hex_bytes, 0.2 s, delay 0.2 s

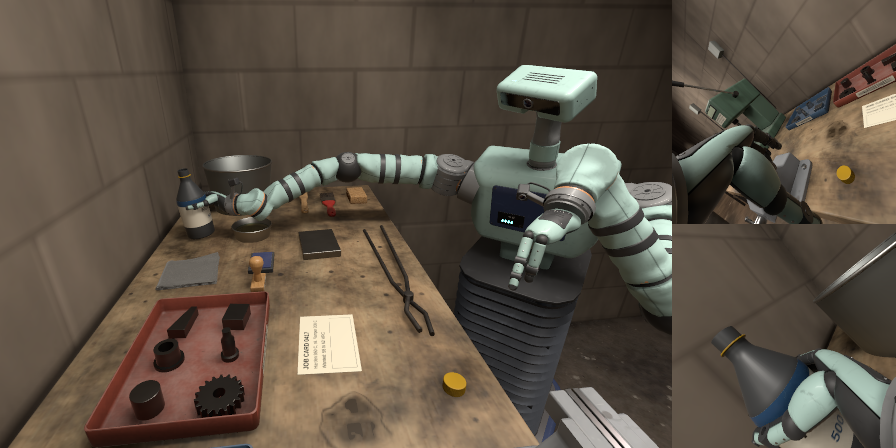R -422 348 963, -91 5 -40, -40 3 92, 70, tips 12 -1 104, 19 84 105, 2 80 106. L 268 283 446, -27 94 -20, 63 33 70, 61, tips 13 11 103, 13 -89 104, 6 -36 62. Camera 455, 0 40 92, 100 1 0

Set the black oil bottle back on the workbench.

7E08067FB80080080050A8008008008008008008008008007FE8047FB8008008003E9800800800800800800800800800
